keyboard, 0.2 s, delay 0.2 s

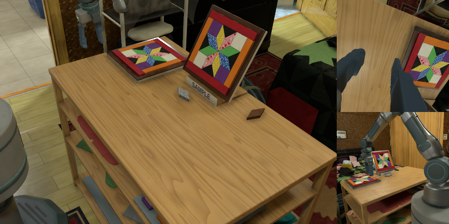R -276 690 1386, 12 99 8, 83 -15 54, 60. Base. Camera 840, 1 61 79, 100 -2 0

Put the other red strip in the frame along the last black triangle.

esc
